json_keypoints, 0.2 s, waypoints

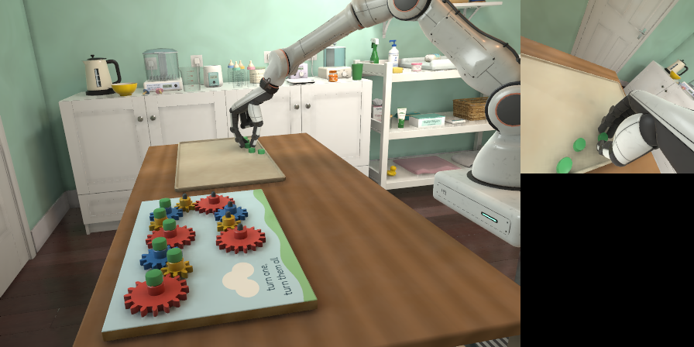R 619 -524 30, 0 0 -100, 81 -59 0, 13, tips 21 47 177, 34 82 179, 9 82 177, -14 57 90, -30 56 80. Base. Camera 797 786 348, -15 -94 -31, -98 18 -5
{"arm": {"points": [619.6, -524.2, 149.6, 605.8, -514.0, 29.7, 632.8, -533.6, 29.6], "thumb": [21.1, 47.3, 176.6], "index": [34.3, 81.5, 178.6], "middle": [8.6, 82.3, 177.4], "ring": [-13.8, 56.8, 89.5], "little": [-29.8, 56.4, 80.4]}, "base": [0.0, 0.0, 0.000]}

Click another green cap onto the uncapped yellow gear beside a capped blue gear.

{"arm": {"points": [622.5, -516.9, 177.5, 614.1, -510.6, 57.5, 631.0, -522.7, 57.4], "thumb": [22.3, 57.6, 173.8], "index": [32.9, 75.0, 176.6], "middle": [8.5, 79.0, 176.2], "ring": [-13.8, 57.3, 85.4], "little": [-29.1, 56.8, 78.9]}, "base": [0.0, 0.1, 0.000]}
